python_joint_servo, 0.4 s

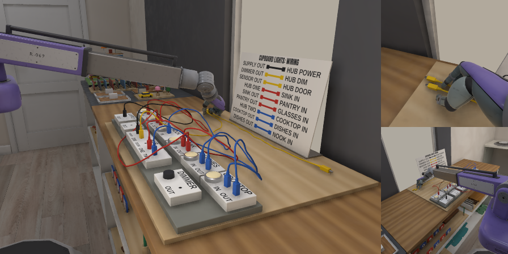R joints 22 78 309 45 -59 -19, 874 -173 866, -2 61 -79, 99 -11 -11, 6, tips 15 28 122, 16 61 122, 6 36 87, -8 31 78, -18 32 70. Torso joints 687. Base. Camera 98 -1245 1212, 51 81 -30, 84 -54 -1
arm.servo_j([0.390, 1.369, 0.309, 0.785, -1.034, -0.323])
arm.gripper.move(0.006)
arm.move_thumb(0.015, 0.028, 0.122)
arm.move_index(0.016, 0.061, 0.122)
arm.move_middle(0.006, 0.036, 0.087)
arm.move_ring(-0.008, 0.031, 0.078)
arm.move_little(-0.018, 0.032, 0.070)
torso.move(0.687)
base.move(0.000, 0.000, 0.000)

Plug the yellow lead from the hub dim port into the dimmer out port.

arm.servo_j([0.373, 1.368, 0.308, 0.781, -1.022, -0.309])
arm.gripper.move(0.011)
arm.move_thumb(0.014, 0.027, 0.122)
arm.move_index(0.014, 0.072, 0.123)
arm.move_ring(-0.008, 0.031, 0.077)
arm.move_little(-0.018, 0.033, 0.071)
